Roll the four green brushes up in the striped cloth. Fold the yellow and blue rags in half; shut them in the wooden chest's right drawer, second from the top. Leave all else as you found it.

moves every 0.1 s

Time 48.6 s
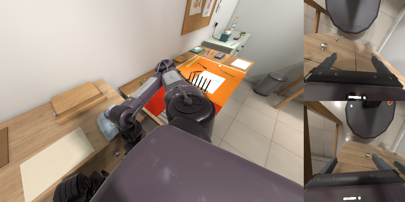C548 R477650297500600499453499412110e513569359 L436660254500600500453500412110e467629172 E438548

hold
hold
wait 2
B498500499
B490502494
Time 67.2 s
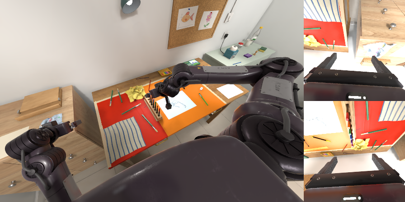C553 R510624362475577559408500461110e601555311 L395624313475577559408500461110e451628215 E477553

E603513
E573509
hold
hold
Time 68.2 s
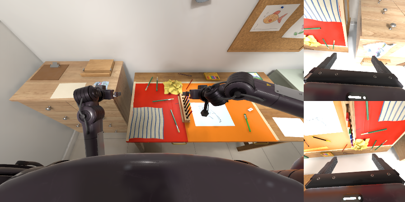C556 R558623347500577564400500500110e623555266 L433623347500577564400500500110e447628235 E500556

R493506490499499500460
R490510485499498500460
R487513482499498500500
R483516477498497500500
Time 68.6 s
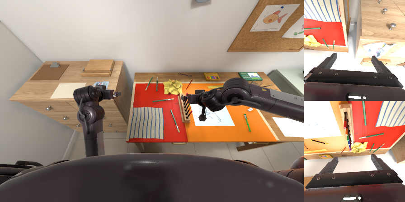C556 R554628342499578563400500498097e623556266 L433623347500577564400500500110e447628235 E500556

R480519473497497500460
R479520471497497499460
R479521472498496499470
R482523475497496500500
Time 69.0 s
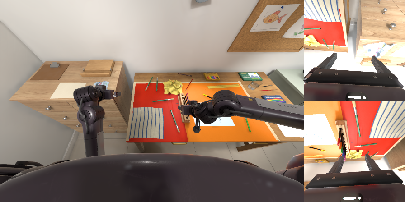C556 R546637330496580560400501492060e621560270 L433623347500577564400500500110e447628235 E500556

R485525479497496500500e496508507
R488527485497496500500e496508506
R491529491498496500500e497508504
R496533497497496500500
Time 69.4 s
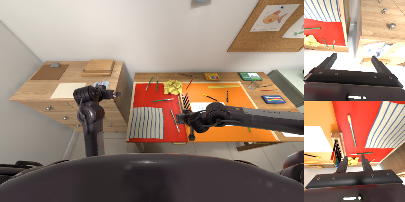C556 R540650323493583556401500487040e619564272 L433623347500577564400500500110e447628235 E500556

R499536502497496500500
R500538504497496500500
R501536505497496499500
R501531505498497499500
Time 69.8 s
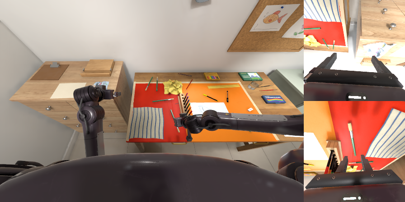C556 R541666325490586551402501481040e616569275 L433623347500577564400500500110e447628235 E500556

R500526504499497500500e492507510
R500520503499498500500
R500513502499498500500
R500506500
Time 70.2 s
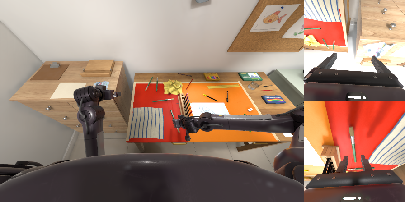C556 R541676327489586549403500477040e614572279 L433624347500577564400500500110e447628235 E500556

hold
hold
hold
hold
R500504499500500500494
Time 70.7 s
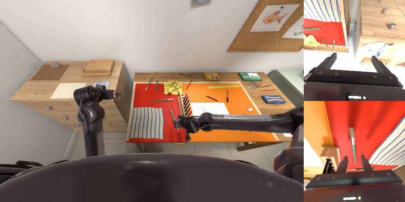C556 R541677327488587549403500477040e614572279 L433624347500577564400500500110e448628235 E500556

R500510499
R500515499
R500518500500501500500
R501516499
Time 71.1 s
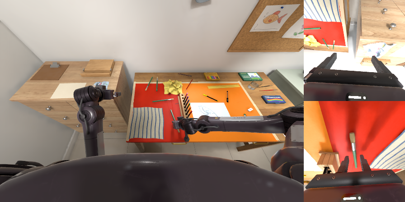C556 R541684327489587549403500478034e612575280 L433624347500577564400500500110e447628235 E500556

R500511499
R500506499
R500501499
hold
hold
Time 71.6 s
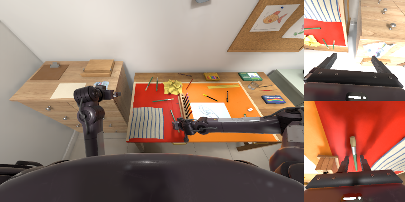C556 R542686327489587549403500478034e611577280 L433624347500577564400500500110e447628235 E500556

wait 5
R500500499
R500501499
R500502499
hold
